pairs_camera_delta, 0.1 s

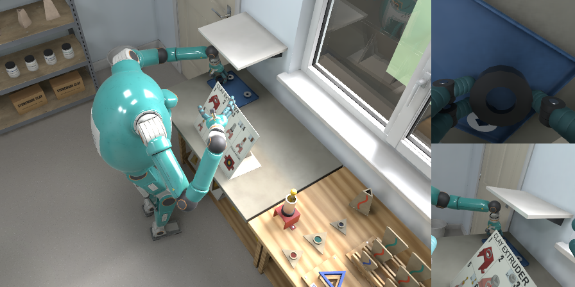R 4 -167 1706, -1 -73 68, 96 -20 -21, 126, tips 0 -75 146, 12 74 147, -12 74 147. L 25 -391 2395, 19 50 85, -86 -33 39, 49, tips 0 33 145, 12 -34 146, -12 -33 146. Base. Camera 1665, 1 -63 -78

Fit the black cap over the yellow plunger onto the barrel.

R: position x=+0 y=+0 z=+0 | L: position x=-5 y=-1 z=-21 rotation rx=+8.2 ry=+13.2 rz=+3.6 grip=-15 thumb thumb_x=+0 thumb_y=-28 thumb_z=-9 index index_x=+0 index_y=+23 index_z=-6 middle middle_x=+0 middle_y=+23 middle_z=-6 | base forward=+0 left=+0 turn_left=+0.0
